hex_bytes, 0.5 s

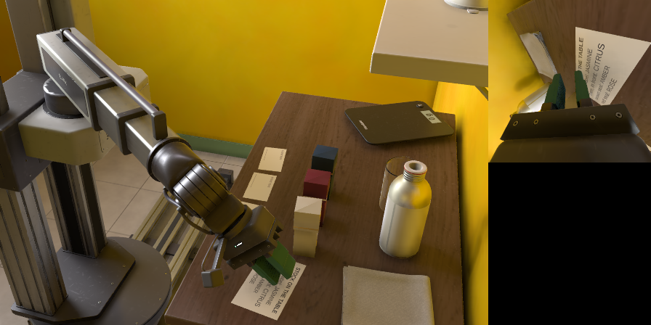R 57 638 622, 67 71 -20, -68 70 20, 20. Base. Camera 680, 0 57 82, 100 0 0

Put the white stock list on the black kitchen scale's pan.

80082B82C800800800CA7800800800
